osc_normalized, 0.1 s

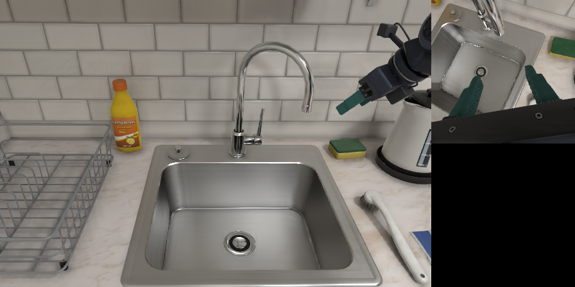R 699 147 275, 50 36 -79, 58 -81 0, 65. Camera 57 452 584, 84 -1 -54, -1 -100 1

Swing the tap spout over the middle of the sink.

[0.072, 0.044, -0.025, 0.000, 0.000, 0.000, -0.18]
